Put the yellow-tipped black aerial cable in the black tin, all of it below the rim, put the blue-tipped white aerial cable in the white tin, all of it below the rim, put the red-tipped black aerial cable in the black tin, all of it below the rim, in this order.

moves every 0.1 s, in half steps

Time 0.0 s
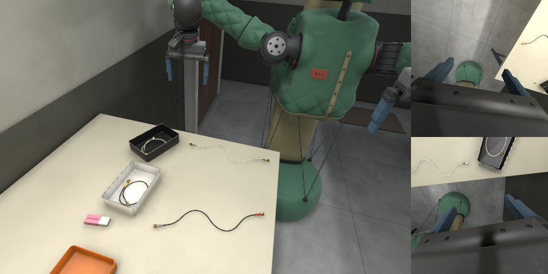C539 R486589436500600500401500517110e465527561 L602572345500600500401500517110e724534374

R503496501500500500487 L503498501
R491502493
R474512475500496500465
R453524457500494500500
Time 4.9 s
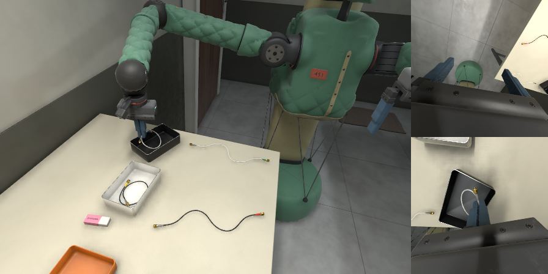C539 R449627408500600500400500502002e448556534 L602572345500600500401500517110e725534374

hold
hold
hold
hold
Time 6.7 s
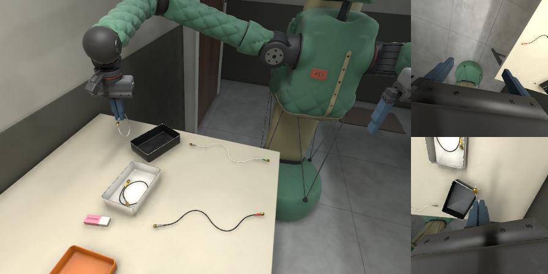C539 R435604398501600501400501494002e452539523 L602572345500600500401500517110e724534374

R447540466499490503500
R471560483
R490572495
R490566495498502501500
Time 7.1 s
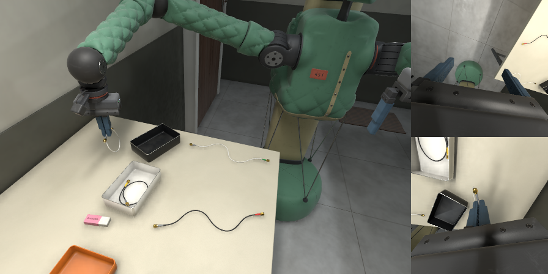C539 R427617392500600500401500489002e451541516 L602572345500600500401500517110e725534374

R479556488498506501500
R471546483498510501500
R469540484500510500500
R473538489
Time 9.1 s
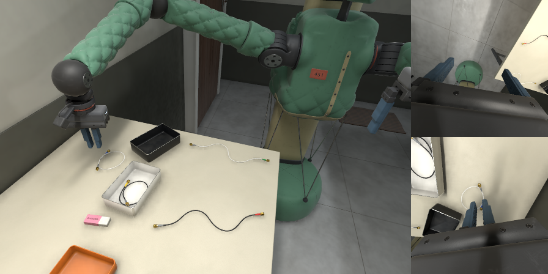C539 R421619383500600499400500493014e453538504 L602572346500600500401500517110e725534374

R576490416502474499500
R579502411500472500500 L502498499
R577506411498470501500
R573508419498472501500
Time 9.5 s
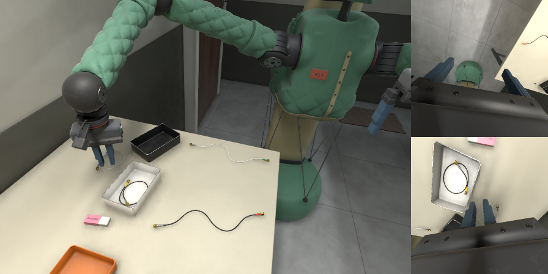C539 R435619366500600500403500475017e459532486 L602572345500600500401500517110e724534374

R554514443500482500500 L502496506
R533520467500494500503
R514514486
R506502498
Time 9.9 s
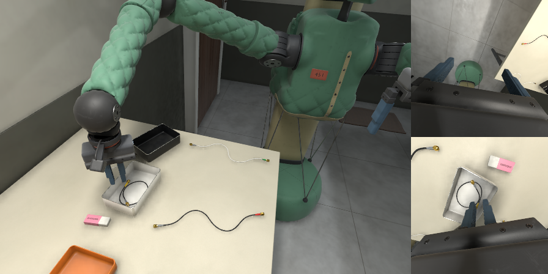C539 R444624355500600501406500465017e462532476 L602572345500600500401500517110e724534374

hold
hold
hold
R501496502 L503498501
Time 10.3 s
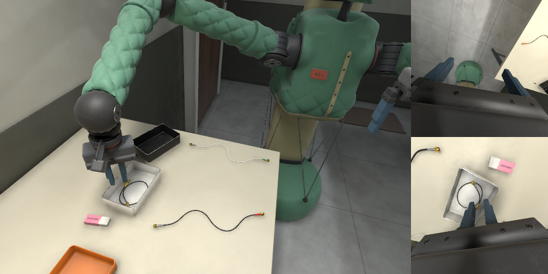C539 R445624354500600500406500465020e462532476 L602572345500600500401500517110e725534374

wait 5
R501494502
hold
hold
hold
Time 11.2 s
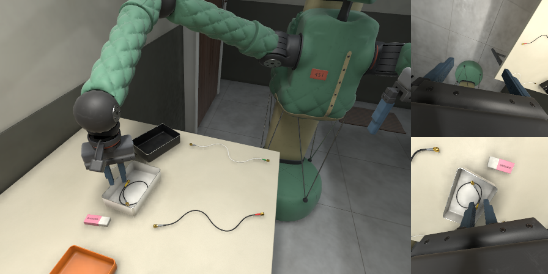C539 R444624354500600500406500465020e462532476 L602572345500600500401500517110e725534374

R507514495
R512534492
R509548495
R502552499
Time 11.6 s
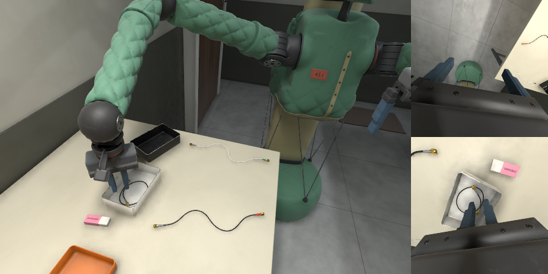C539 R446631353500600500406500465020e462534473 L602572345500600500401500517110e725534374

R495538504
R492522507
R496512506
R501510504 L503496503
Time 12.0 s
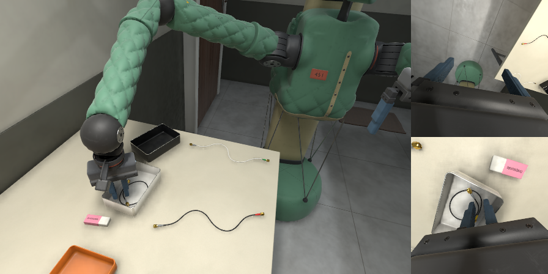C539 R444638353500600500406500465020e461537472 L602572345500600500401500517110e725534374

R503504501
R503500501
hold
R501496504498498501480
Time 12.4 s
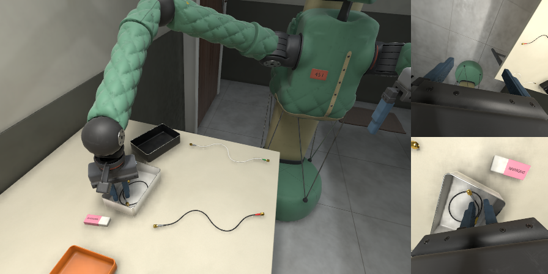C539 R444639353500600500406500465020e461538472 L602572345500600500401500517110e725534374

hold
R501494502500500500500
hold
R503492501
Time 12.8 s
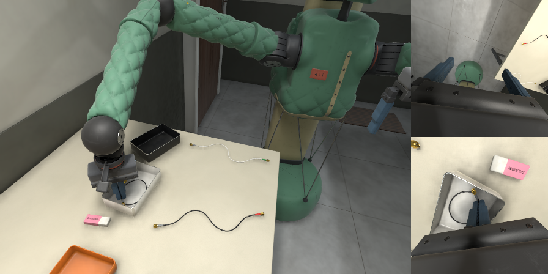C539 R444639353500600500407500464002e461538472 L602572345500600500401500517110e725534374

R503470503e509494482
R503444503
R503434503
R503444503
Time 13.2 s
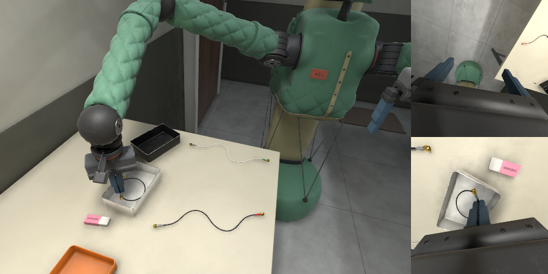C539 R444631353500600500407500464002e462534474 L602572345500600500401500517110e725534374

R501466502
hold
hold
R503496501
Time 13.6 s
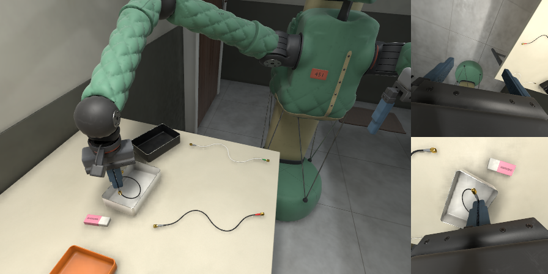C539 R444627353500600500407500464002e462533474 L602572345500600500401500517110e725534374

hold
hold
hold
R503496501
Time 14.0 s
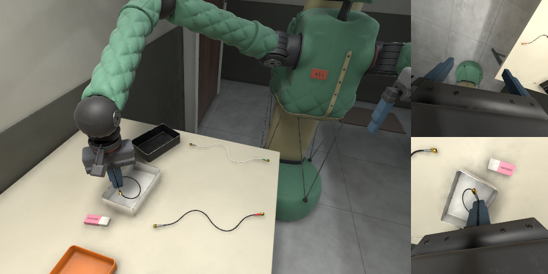C539 R444627353500600500407500464002e462533474 L602572345500600500401500517110e725534374

hold
hold
hold
hold
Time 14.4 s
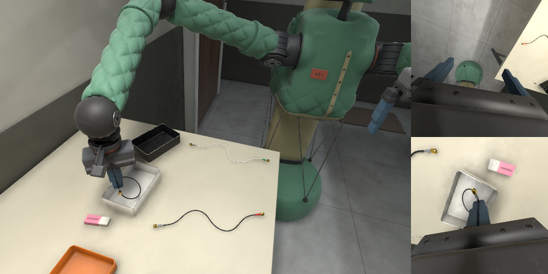C539 R444627353500600500407500464002e462533474 L602572345500600500401500517110e725534374

hold
hold
hold
hold
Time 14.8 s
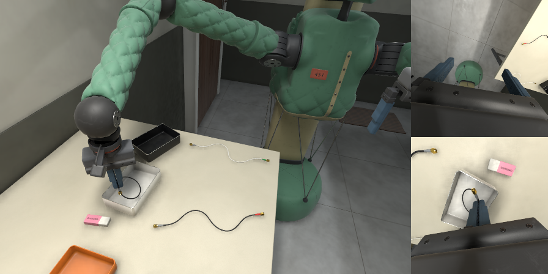C539 R444627353500600500407500464002e462533474 L602572345500600500401500517110e725534374

hold
R503468503
R503436503
R504408505
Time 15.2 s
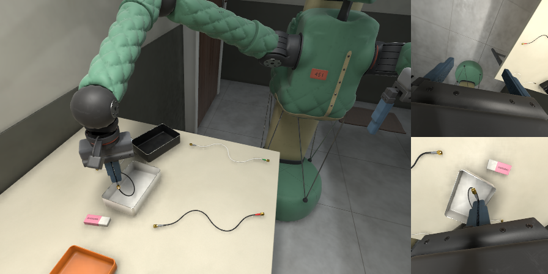C539 R444621353500600500407500464002e463531476 L602572345500600500401500517110e725534374

R507396513500502500500
R516418545500510500500
R525450582500518500500e489482563
R531476604502522499500
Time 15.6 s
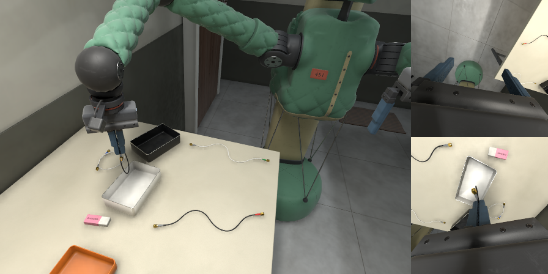C539 R448604365499600499404499473002e462525488 L602572345500600500401500517110e725534374

R535488611502522499500
R534498607502522499500
R533498605502522499500
R532498595502520499500e474548577
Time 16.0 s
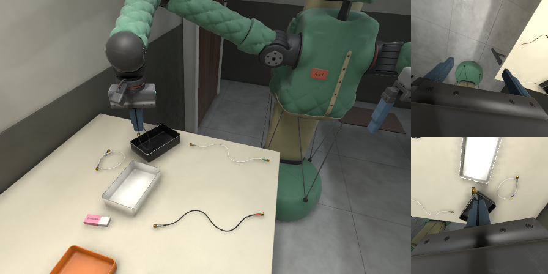C539 R455603388499600499401499489002e456529512 L602572345500600500401500517110e725534374

R528498584502518499500e475556568
R524500579502516499500e482550557
R523502570502516499500
R522504562502514499500
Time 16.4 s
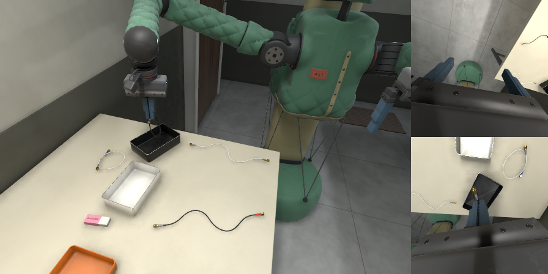C539 R460604401500600499400500500002e451542528 L602572345500600500401500517110e724534374

R520506557502512499500e492534537
R518518551500512500500e499514534
R511548536e500510517
R505572520502504499500
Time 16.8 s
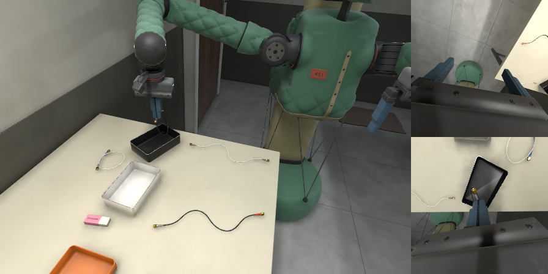C539 R463612412500600500400500507002e451547538 L602572345500600500401500517110e725534374

R492578503502506499500
R479568495500514500500
R467556491498522501500
R462544490498524501500
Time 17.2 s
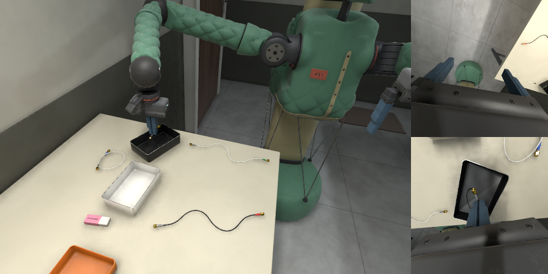C539 R457627410500600500402500520002e449553536 L602572345500600500401500517110e724534374

R470542494501518502500
R480540497501510502500e491530480
R487540500
R493534505
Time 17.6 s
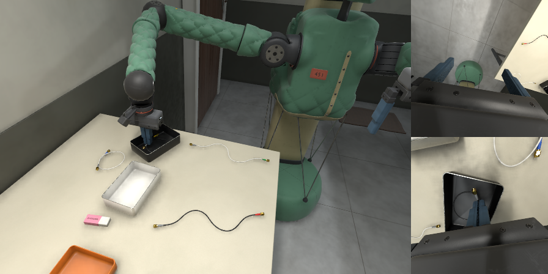C539 R453637408500600501403500526002e448558533 L602572345500600500401500517110e725534374

R499518504498500501500
R501504504498500501512
hold
hold
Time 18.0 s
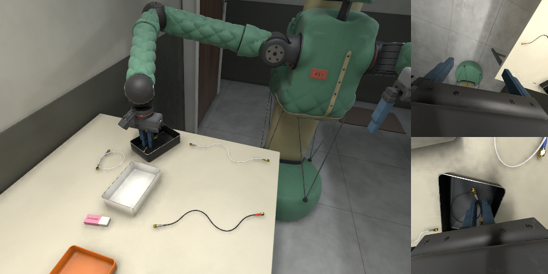C539 R452639408500600500403500526014e447559533 L602572345500600500401500517110e725534374

hold
hold
hold
hold
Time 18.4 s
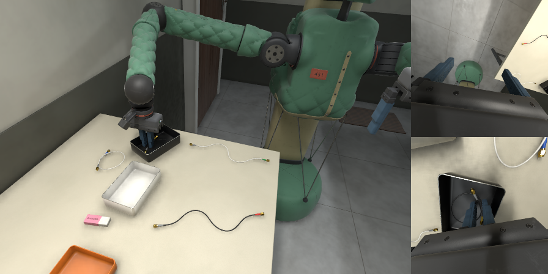C539 R452639408500600500403500526014e447559533 L602572345500600500401500517110e725534374

hold
hold
hold
R499468504
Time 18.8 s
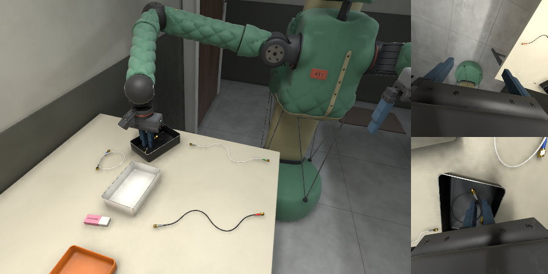C539 R452639408500600500403500526014e447559533 L602572345500600500401500517110e725534374

R499438504
R499412503
R492406496500498500504
R471430483500492500500e496504472
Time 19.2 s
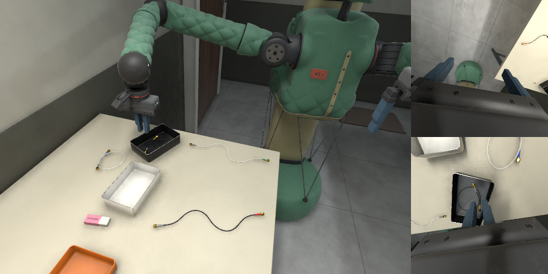C539 R450620407500600500403500525014e449553534 L602572345500600500401500517110e725534374

R448470472500486500500e501480455
R434490464500484500504e511440441
R424494455500480500500e523404422
R417498451500478500504e523418409
